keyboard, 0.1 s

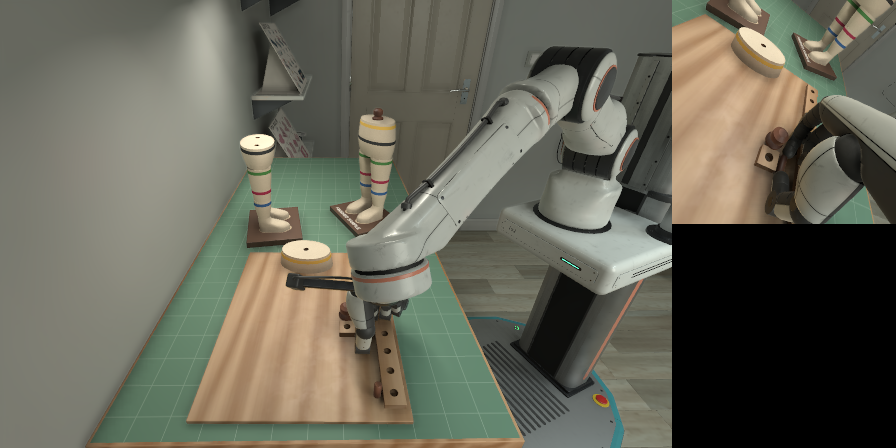R 53 487 447, -1 100 0, 13 0 99, 11, tips 25 43 154, 25 88 156, 9 61 101, -14 57 90, -30 56 81. Base. Camera 492, 0 50 87, 100 -1 0

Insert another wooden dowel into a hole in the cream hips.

> x11 middle 0 0 -1 ring 0 0 -1 little 0 0 -1
